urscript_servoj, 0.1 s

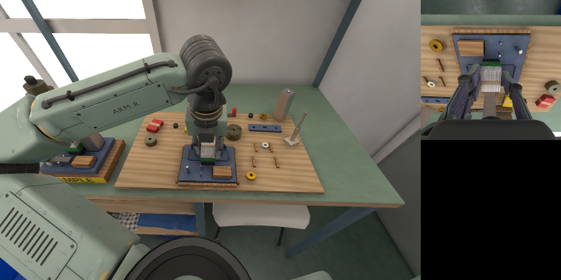R joints -51 102 58 135 -113 -99 110, 528 -109 93, 15 -6 -99, 33 95 0, 39. Torso joints 605. Base. Head -17 47. Camera 232 -24 455, 65 -20 -73, -30 -95 0
servoj([-0.8929, 1.7866, 1.0076, 2.3557, -1.9790, -1.7341, 1.9143])
rq_move(171)
set_torso([0.605])
set_base([0.000, 0.000, 0.0000])
set_head([-0.3034, 0.8165])

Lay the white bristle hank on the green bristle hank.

rq_move(140)
